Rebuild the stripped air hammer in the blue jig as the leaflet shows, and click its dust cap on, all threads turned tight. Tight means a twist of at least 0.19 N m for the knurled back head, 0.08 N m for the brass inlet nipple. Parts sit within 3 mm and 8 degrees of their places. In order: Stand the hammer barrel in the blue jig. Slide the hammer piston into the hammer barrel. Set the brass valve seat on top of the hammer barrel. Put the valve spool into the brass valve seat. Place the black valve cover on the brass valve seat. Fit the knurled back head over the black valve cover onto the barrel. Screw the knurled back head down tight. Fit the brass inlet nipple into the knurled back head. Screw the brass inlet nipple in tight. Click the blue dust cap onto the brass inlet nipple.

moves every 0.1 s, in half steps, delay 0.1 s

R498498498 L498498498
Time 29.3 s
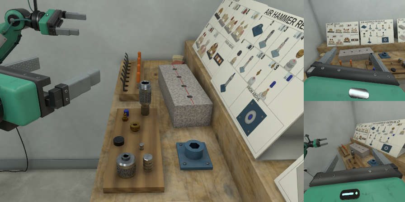C529 R466536343542506590591500458110e406613265 L440548477600507500499524403110e317606466

B501497494
B505491479
B509484462
B512480452
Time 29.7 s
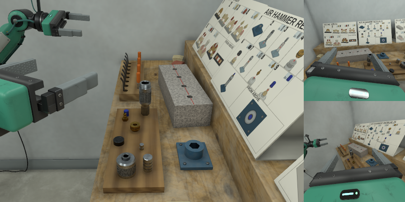C529 R467536334547506588588500452110e404613258 L449548469600507494493523403110e326606465

B511480453
B509485463
B504492481
hold
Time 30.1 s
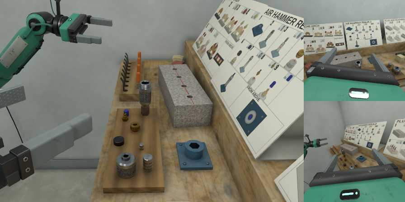C529 R470537313556506582583501444110e398613247 L466548449598507484483524404110e343606460

hold
hold
hold
hold
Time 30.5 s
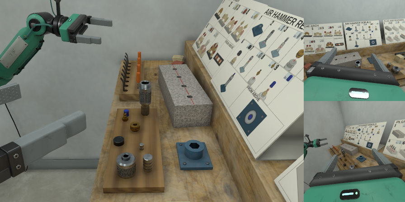C529 R469536315556506582583500444110e398613247 L465548451598507484483524404110e342606460

hold
hold
hold
hold
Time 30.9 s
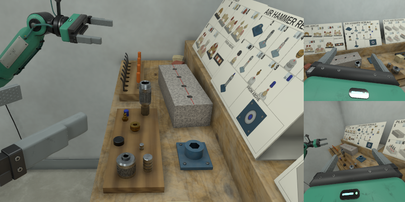C529 R469536315556506582583500444110e398613247 L465548451598507484483524404110e342606460

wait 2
L501498492498502500500
L511498481496506502500
L522498466492510507500
L529498454491514509500e547488533
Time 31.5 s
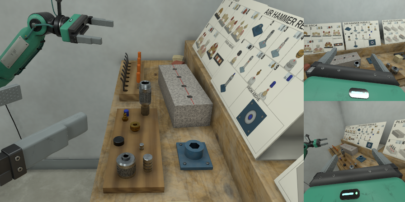C529 R469536315556506582583500444110e398613247 L467548448598508481480521404110e346606462

L534498441489516513500e555480542
L537500433489518517500e566474545
L539502427490520521500e574468549
L536508425490520525500e580460554
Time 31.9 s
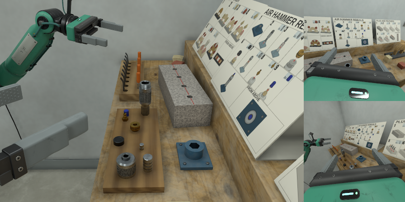C529 R469536315556506582583500444110e398613247 L475549436594516468466511406110e360601471

L534512425494516529500e583450558
L529520434496512532500e581438558
L524526446501506536500e575426559
L519532462503500538500e569418557
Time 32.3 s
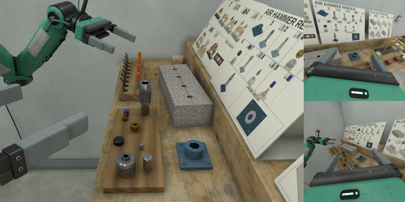C529 R470536315556506582583500444110e398614247 L483553421584534458456498410110e376589483

L515536483507492540500e560410554
L510540503509486539500e548408551
L506540524511478535500e538408545
L503538542513474533500e527410540
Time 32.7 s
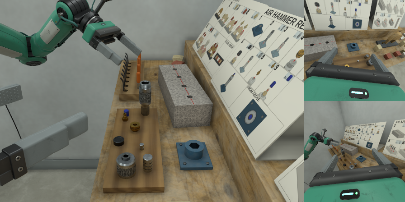C529 R469536315556506582583500444110e398613247 L487561419574558466464490407110e386570494

L500534556512470529500e515414535
L495528567512466525500e504420530
L491522569512466521500e500432524
L489516569509468517500e495442518
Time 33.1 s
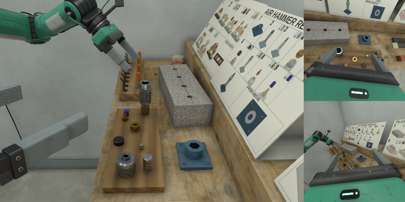C529 R469536315556506582583500444110e398613247 L487569431565575488489494401110e387553501

L487512563507470514500e491452515
L488508553507476510500e491466511
L489504539507482508500e496476506
L492502523504488504500e500488502
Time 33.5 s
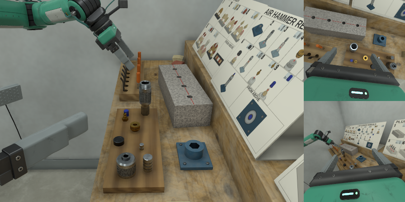C529 R469536315556506582583500444110e398613247 L485572444559581504509499400110e385544504

L497498508e502496500
hold
L498498498
hold
hold
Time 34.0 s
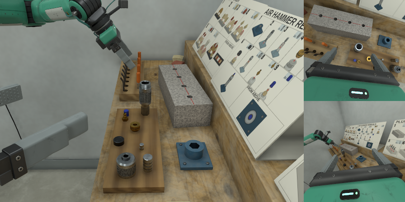C529 R469536315556506582583500444110e398613247 L484572446558581507512500401110e385543504

hold
hold
L496496496
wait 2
L498496498
hold
L500500496500500500493
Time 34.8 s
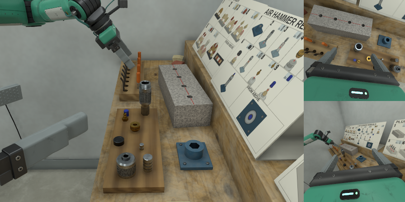C529 R469536315556506582583500444110e398613247 L484572446558581507512500401110e385543504

L504508494
L511520491500502502484
L521536488
L527548486500504500487
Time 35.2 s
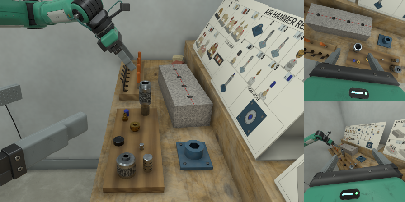C529 R469536315556506582583500444110e398613247 L487576444557582507512500401087e388547502

L529556486500504500500
L529558486500504500491
L525554488
L521550492
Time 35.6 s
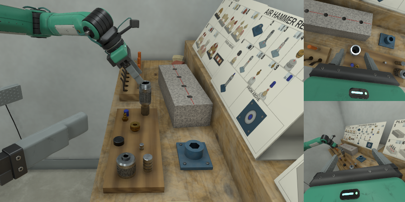C529 R469536315556506582583500444110e398613247 L493589442557582505509500400065e392555499

L518546497
L514540497
L508532497
L504520500
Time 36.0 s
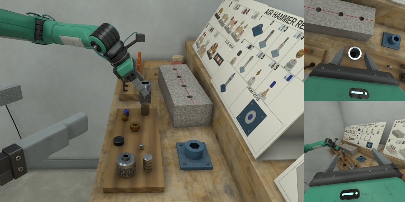C529 R469536315556506582583500444110e398613247 L497598441557582505509500400065e393559497

L502510500
hold
hold
L498496498500502500460
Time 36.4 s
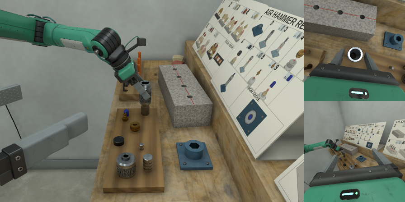C529 R469536315556506582583500444110e398613247 L497599442557582505509500400065e393560497

L498496498500502500460
L498496498500500500460
L498498498500500500490
L498496498500500500490
L498488498500500500490
L498472498
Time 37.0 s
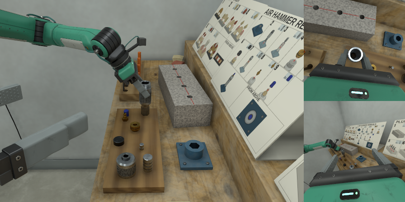C529 R469536315556506582583500444110e398613247 L497599442557582504508500400042e393560497

L502444494
L503416488
L514414469
L530424448e572512466
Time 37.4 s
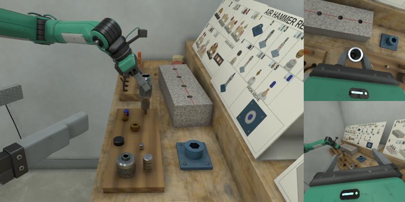C529 R469536315556506582583500444110e398613247 L498588440557582505508500400042e398558496

L547446426e592522449
L554466414e597526436
L557482405
L557490403
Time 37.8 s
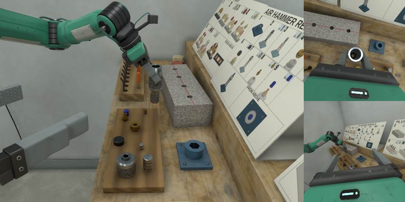C529 R470536315556506582583501444110e398613247 L509579425557582505508500400042e418563483

L557494403
L557494405
L555500408
L553508410
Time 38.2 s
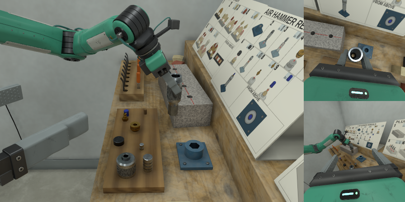C529 R470536315556506582583500444110e398613247 L522579405557582505509500400042e435566466

L544524422
L534544441
L519550464
L507538483
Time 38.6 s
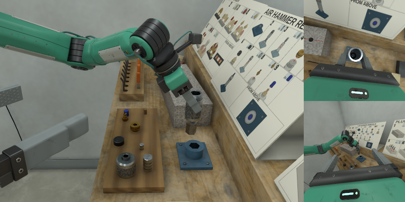C529 R470536314556506582583501444110e398613247 L532587390557582505508500400042e442570454

L500520494
hold
hold
hold
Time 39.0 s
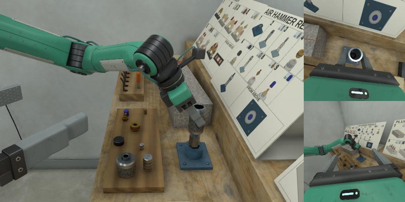C529 R469536314556506582583500444110e398613247 L532592389557582505508500400042e442571453

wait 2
L496494502
hold
L496494502
hold
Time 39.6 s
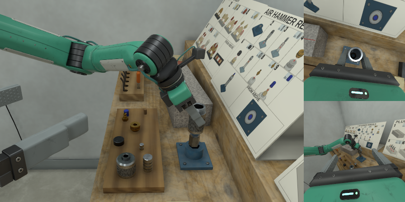C529 R470536314556506582583501444110e398613247 L532592389557582505508500400042e441571454

hold
L500504502
L502514504
L502526504
L498530502
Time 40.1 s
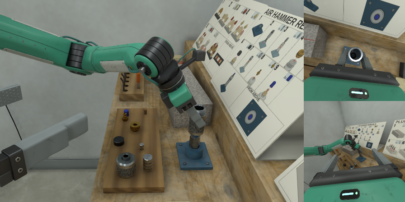C529 R470536314556506582583501444110e398613247 L533594390557582505508500400042e441572454

L496530500
L496520500
L496510498
hold
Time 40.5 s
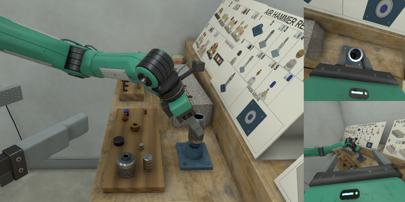C529 R470536314556506582583501444110e398613247 L533601390557582504508500400042e439575454

hold
L498498500500500500513
hold
hold
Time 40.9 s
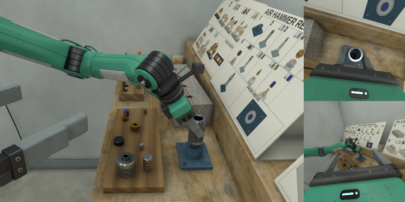C529 R469536314556506582583500444110e398613247 L533601390557582505508500400055e439575453

hold
L496498500
L490488499
L482472499
